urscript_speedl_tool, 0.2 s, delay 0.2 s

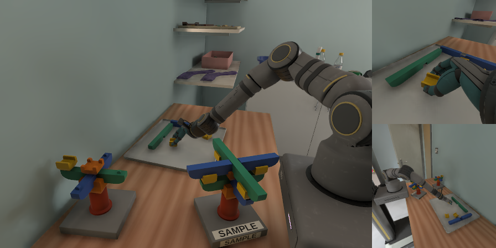R -43 456 814, -65 76 3, 4 0 100, 29, tips 13 18 104, 18 59 105, 3 60 105. Base. Camera 492, 1 42 91, 100 -2 0

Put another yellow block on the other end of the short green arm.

speedl(in_tool([0.110, -0.185, -0.057, -0.02, 0.01, 0.01]), a=5)
rq_move(211)
set_thumb([0.000, 0.000, 0.000])
set_index([0.000, 0.000, 0.000])
set_middle([0.000, 0.000, 0.000])
set_base([0.000, 0.000, 0.00])
